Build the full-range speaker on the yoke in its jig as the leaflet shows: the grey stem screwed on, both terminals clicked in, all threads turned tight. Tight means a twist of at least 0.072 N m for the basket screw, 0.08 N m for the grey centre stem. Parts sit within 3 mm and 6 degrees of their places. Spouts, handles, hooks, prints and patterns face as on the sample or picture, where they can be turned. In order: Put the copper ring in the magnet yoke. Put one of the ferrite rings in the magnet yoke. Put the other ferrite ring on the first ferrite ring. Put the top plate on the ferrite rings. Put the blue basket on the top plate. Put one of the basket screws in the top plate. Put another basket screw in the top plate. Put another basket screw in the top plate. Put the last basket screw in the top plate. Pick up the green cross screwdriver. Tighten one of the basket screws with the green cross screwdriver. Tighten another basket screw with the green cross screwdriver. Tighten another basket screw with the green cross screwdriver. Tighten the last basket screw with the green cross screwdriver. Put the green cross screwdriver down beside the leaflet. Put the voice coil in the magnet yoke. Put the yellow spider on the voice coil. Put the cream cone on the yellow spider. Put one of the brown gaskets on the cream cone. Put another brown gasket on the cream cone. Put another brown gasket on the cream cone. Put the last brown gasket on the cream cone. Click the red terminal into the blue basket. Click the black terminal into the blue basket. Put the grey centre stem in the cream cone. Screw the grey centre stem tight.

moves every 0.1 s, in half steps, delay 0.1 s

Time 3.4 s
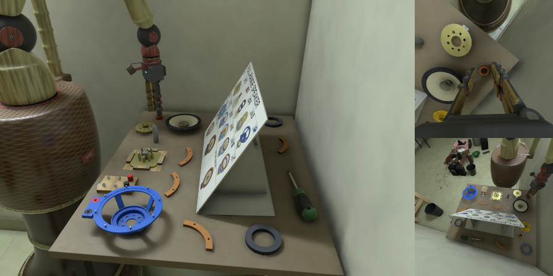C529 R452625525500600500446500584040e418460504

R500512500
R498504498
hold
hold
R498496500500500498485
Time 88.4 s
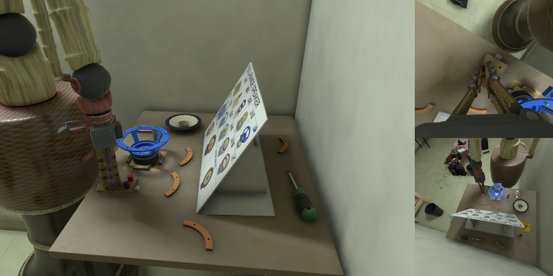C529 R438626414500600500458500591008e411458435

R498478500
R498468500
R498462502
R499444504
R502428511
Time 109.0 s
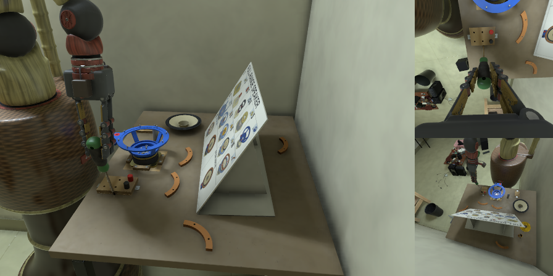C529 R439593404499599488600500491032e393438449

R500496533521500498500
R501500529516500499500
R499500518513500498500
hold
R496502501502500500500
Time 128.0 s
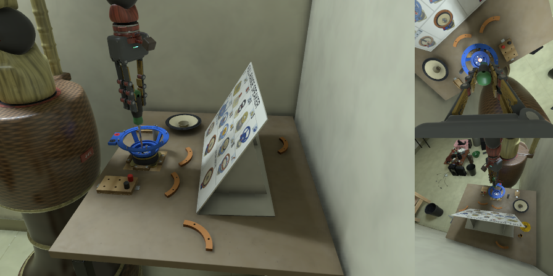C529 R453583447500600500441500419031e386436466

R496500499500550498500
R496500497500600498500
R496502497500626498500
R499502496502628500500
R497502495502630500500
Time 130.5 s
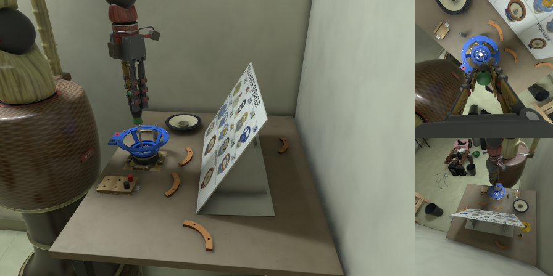C529 R453582447501600499567499426031e384436466

R496492497498406500500
R496496497498378502500
R496496497498372502500
R496496497500372500500
R496496497500372500500
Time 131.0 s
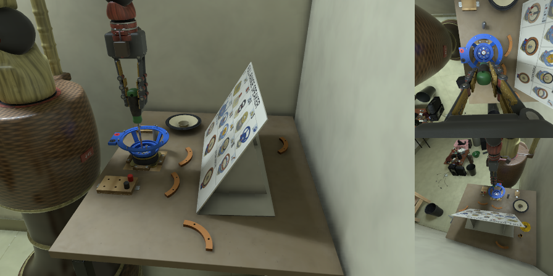C529 R452582447501600500599499514031e383435466

R496498497498372500500
R497498495498372500500
R496498497498372500500
R499496496498372500500
R499496496498372500500
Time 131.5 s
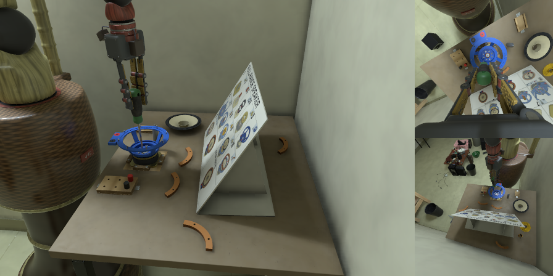C529 R452582447501600500531499595031e383436466

R498496498498372500500
R498498498498372500500
R500498498498370500500
R500498498498372500500
R500498500498372500500e513498496
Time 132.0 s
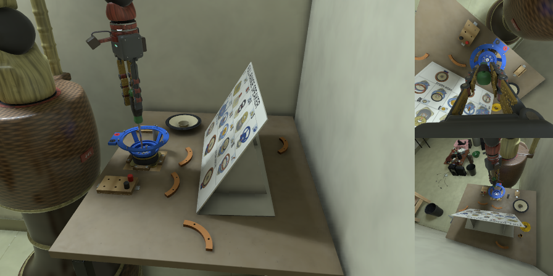C529 R453582446500600501427500569031e384436466

R500496500498372500500
R500496500498372500500
R498498500498372500500
R498498502498372500500
R498498502498372500500
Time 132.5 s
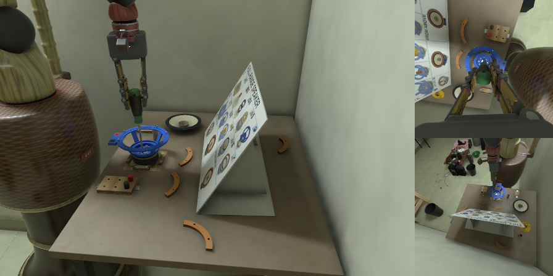C529 R453582446500600500407500464031e385436466

R498500502498380500500
R498502500500420500500
R498504500
R498504500
hold
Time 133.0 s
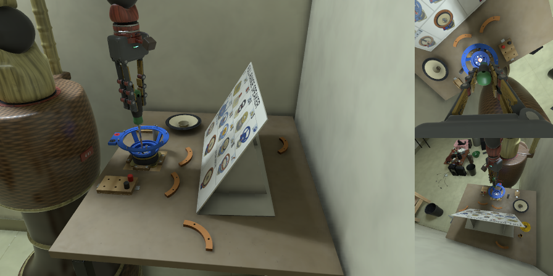C529 R453583447499600500441499419031e386436466

hold
R496502497500550498500
R497502495502600498500
R497502495502626498500
R496500497502628500500
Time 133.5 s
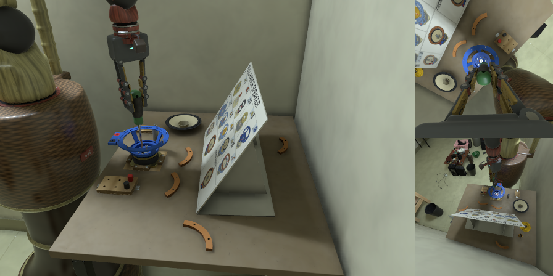C529 R453583446500600500408500461031e386436465

R496500497500630500500
R494500497502630500500
R494500499502630498500
R494500499502630498500
R494500499502630498500
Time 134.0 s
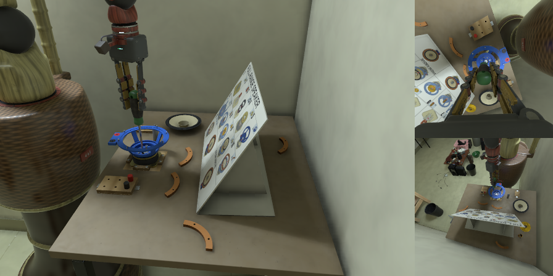C529 R453583446500600501425500566031e386436465

R496500499502630498500
R496500499502630498500
R496500499502630498500
R496500499502630498500
R496500501502630498500
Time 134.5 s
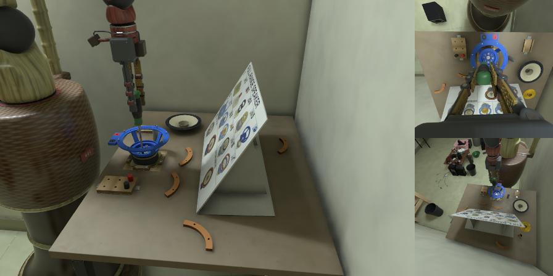C529 R452583446501600501527499596031e385436466

R498500502500630498500
R498500502500630498500
R498500500502630498500
R498500500502630498500
R500500500502630498500
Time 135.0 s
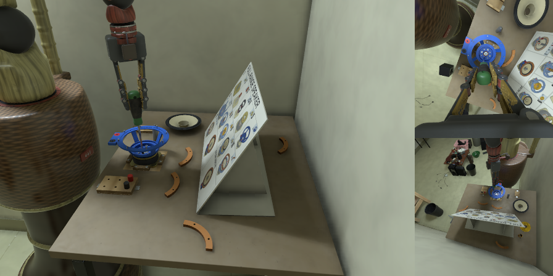C529 R452583447501600500598499517031e385436466

R500500502500630500500
R500500500500630498500
R498500500500622498500
R498492498500580498500
R498486498500526498500
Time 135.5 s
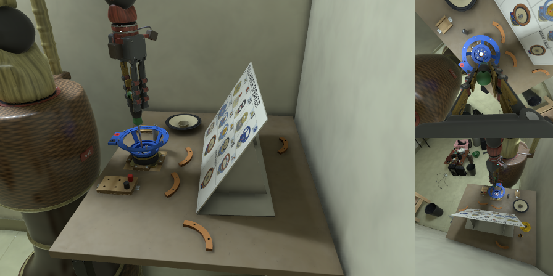C529 R453583447501600499568499427031e385436466

R496486497500458500500
R494490499498406500500
R496496499498378500500
R496496499498372500500
R496498497498372502500
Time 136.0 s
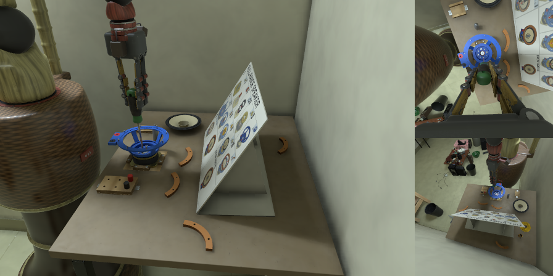C529 R452582447502600499600498492031e383435467

R497498495498372502500
R497498495500372502500
R497496495500372500500
R496496497498372500500
R496498497498372500500
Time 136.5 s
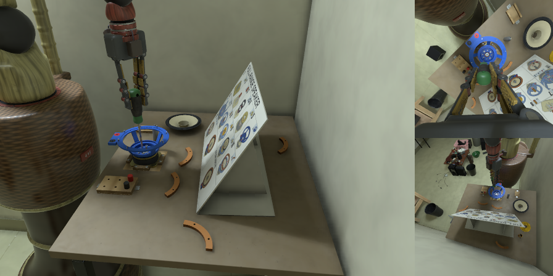C529 R452582447501600501551499586031e383435466

R498498498498372500500
R501498496498372500500
R501496496498372500500
R498498498498372500500
R498496500498372500500
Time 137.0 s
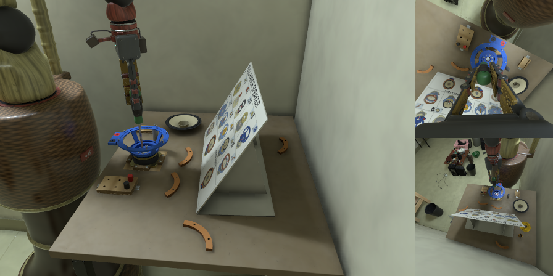C529 R453582446501600501445500583031e384436466

R498498500498370500500
R500496500498370500500
R500498500498372500500
R500496500498372500500
R500496500498372500500
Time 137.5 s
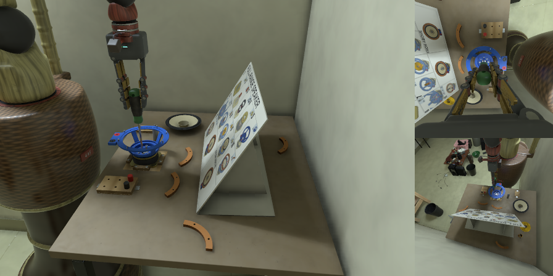C529 R453582446500600500401500486031e385436466

R498498502498372500500
R498500502500380500500
R498504502500422500500
R498504500500468500500
R498504498
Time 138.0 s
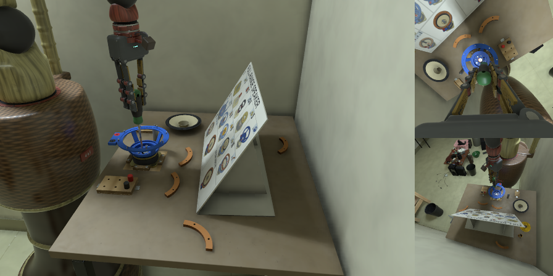C529 R453583447500600500441499419031e385436466

Re511494496
hold
hold
R496498499
R496500499500526498500
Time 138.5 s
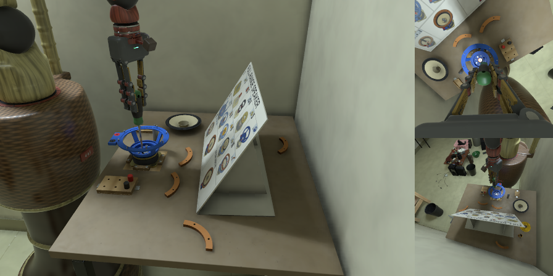C529 R453583447499600500441500419031e386436466

R496500497500574498500
R496500497502612500500
R496500497502628500500
R496500497502630500500
R496500497502630500500
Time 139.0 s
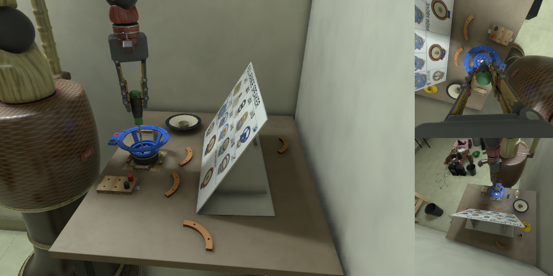C529 R453583446500600500400500494031e386436465

R494500497502628498500
R494500497502628498500
R494500499502630498500
R496500499502630500500
R496500499502630500500
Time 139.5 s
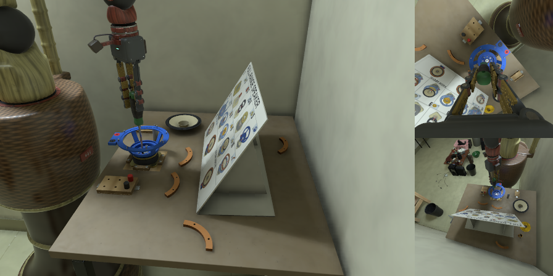C529 R453583446500600501451500587031e385436465

R496500499502628498500
R494500501502628498500
R494500501500630498500
R496500501502630498500
R498500500502628498500
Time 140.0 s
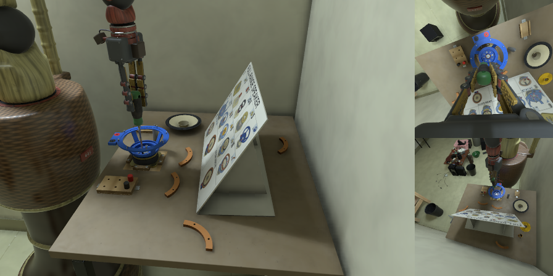C529 R452583447501600500558499582031e384436466

R498500500502628498500
R498500502502630498500
R498500502500630498500
R500500500502628500500
R500500500502628500500
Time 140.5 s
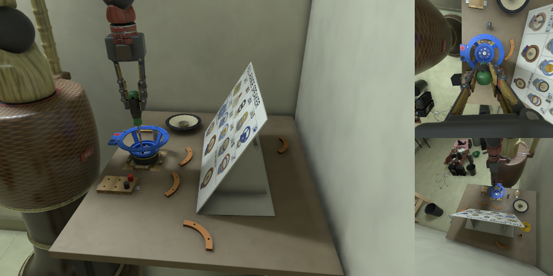C529 R452583447501600499599499484031e385436466

R500500500502630498500
R498496500500604498500
R498488500500554498500
R498484500500490500500
R496488497498428500500
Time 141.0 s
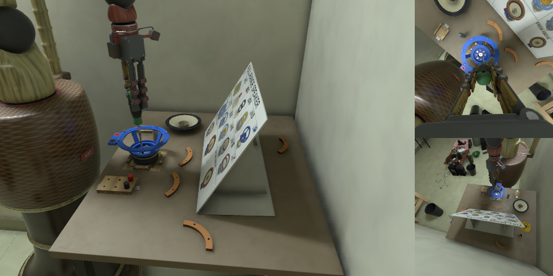C529 R453582447501600499570499428031e384436466

R494496497498388500500
R494498497498374500500
R496496497498372502500
R496496497498372502500
R496498497500372500500
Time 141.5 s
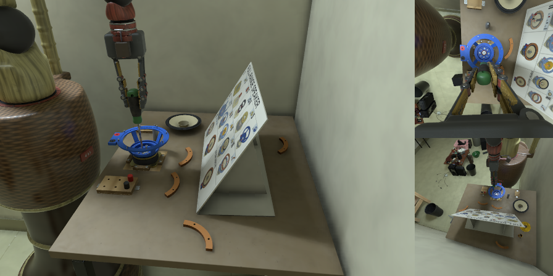C529 R452582447501600499597499525031e383435467

R496498497500372500500
R497496495498372500500
R499496496498372500500
R499498496498372500500
R498498498498372500500
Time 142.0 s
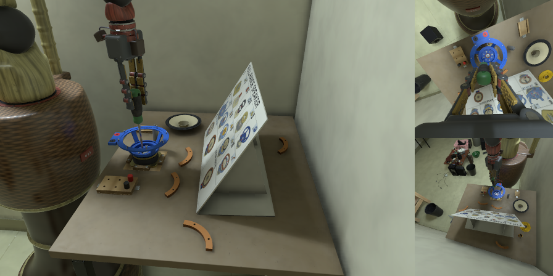C529 R452582446501600501520499598031e383436466

R498498498498370500500
R498496498498370500500
R500496498498372500500
R500496498498372500500
R500498500498372500500
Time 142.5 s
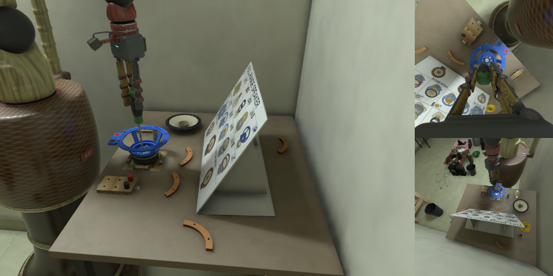C529 R453582446500600501420500560031e384436466

R500498500498372500500
R500496500498372500500
R500496500498372500500
R498498502498372500500
R498500502498372500500
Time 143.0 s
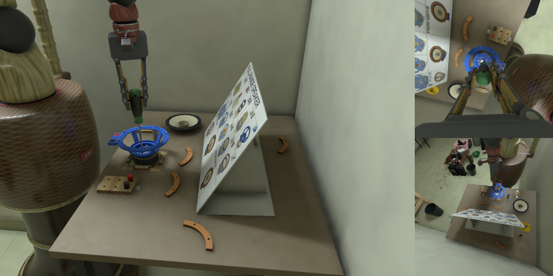C529 R453582447499600500411499454031e385436466

R498502502500398500500
R498504500500446500500
R498504500
hold
hold
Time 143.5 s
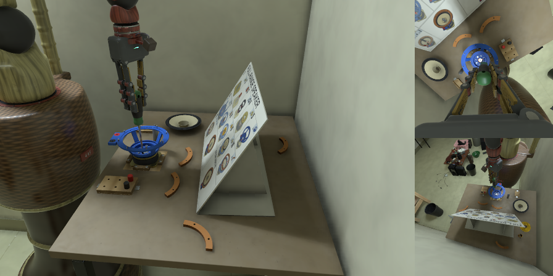C529 R453583447499600499441499419031e386437466

hold
R496500497500546498500
R497500495502592498500
R497500495502618498500
R497500495502620500500
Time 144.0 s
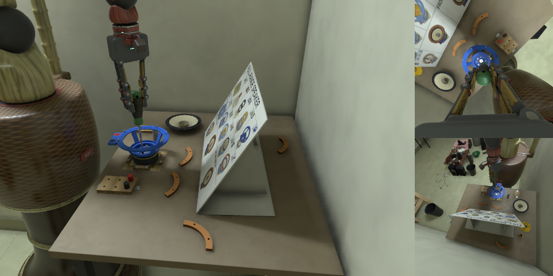C529 R453583446500600500409500458031e386437466

R496502497502620500500
R496502497502620500500
R496502499500620500500
R494500499500620498500
R494500499502622498500
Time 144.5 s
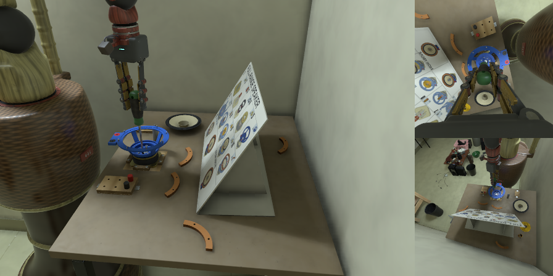C529 R453583446500600500417500556031e385437466

R494500497502622498500
R496500497502622500500
R496500499502622500500
R496500501500622498500
R494500501500622498500
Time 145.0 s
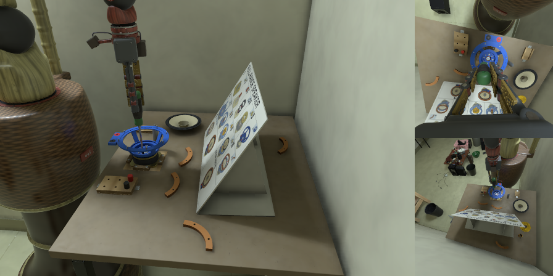C529 R453583446501600501507499600031e385436466

R496500499500622498500
R496500499502622498500
R498500500502622498500
R498500502500614498500
R498502502500576498500
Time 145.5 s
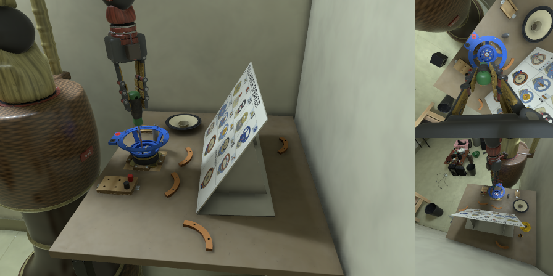C529 R452583447501600500589499546031e384436466

R496502499500534498500
hold
hold
hold
R502498498502494502500
R505494495501482504500
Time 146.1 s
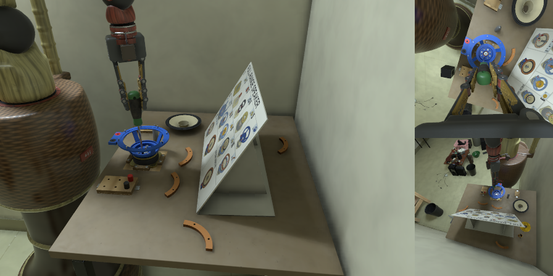C529 R452583447501600500594499534031e385436466

R505484497501480504500
R498476498500478500500
R494478499500448498500
R494486501500410498500
R496494501500388500500
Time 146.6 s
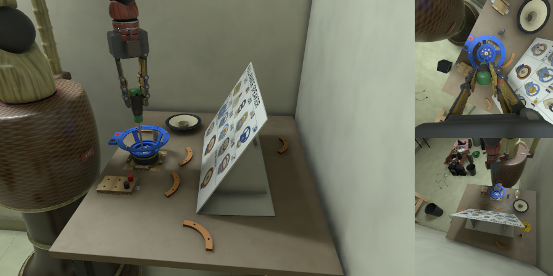C529 R453580447499600501579500562031e383436466

R495496503500384500500
R493498507500384500500
R490496508500384498500
R488496510500384498500
R488496510500384500500
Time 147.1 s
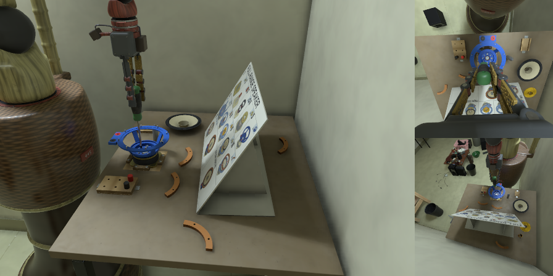C529 R452580448499600501489499599031e381435467

R490498508500384500500
R492498509502384500500
R492498509502386498500
R490496508500384498500
R491496506500384498500
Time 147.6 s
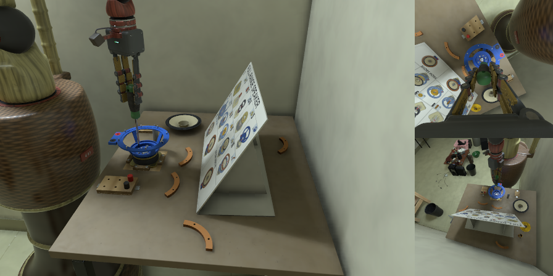C529 R450580451499600501410499543031e380435468

R493496505500384498500
R495496503500384500500
R498498500500384500500
R498500500500384498500
R498504500502392498500
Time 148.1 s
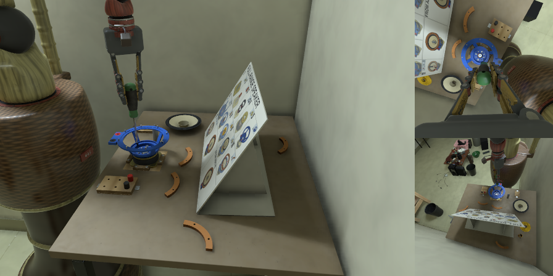C529 R449580452499600500416499446031e380435468

R496508499500430498500
R496512499500470500500
R496508499
hold
hold
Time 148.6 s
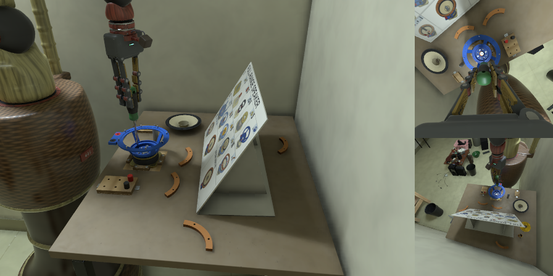C529 R449582452499600501446500416031e381436468

R496502497500550500500
R496502497500600500500
R496502499498628500500
R498502500498630500500
R498502498500630500500
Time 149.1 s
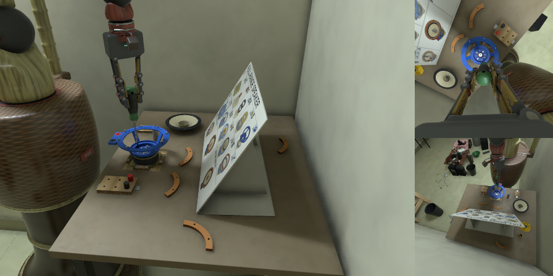C529 R449582452499600501406499467031e381436468

R498502498500630500500
R498502498500632500500
R496502499500632500500
R496504497500630500500
R496504499500630500500
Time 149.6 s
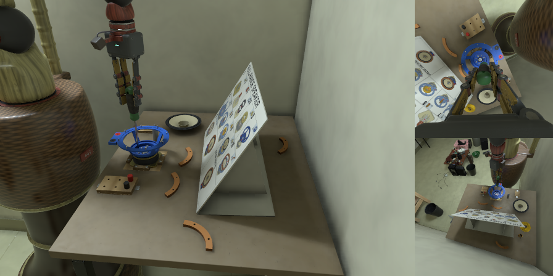C529 R449582452498600501429498571031e382436468

R496502499500630500500
R496502499498630500500
R496502499498630500500
R496502499498630500500
R496502499500630500500
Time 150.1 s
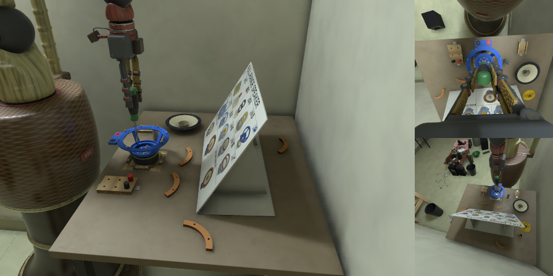C529 R449583452498600501533500594031e382436468

R496502497500630500500
R496502499498632500500
R498502500498632500500
R498502500498630500500
R498502500498630500500
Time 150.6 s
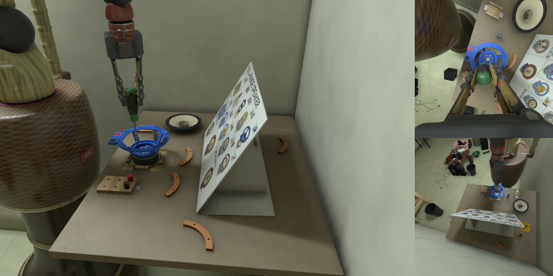C529 R449583452499600501599501511031e382436468

R498502500498630500500
R496500499498622500500
R496492497500580500500
R496486497500526498500
R496486497500458498500
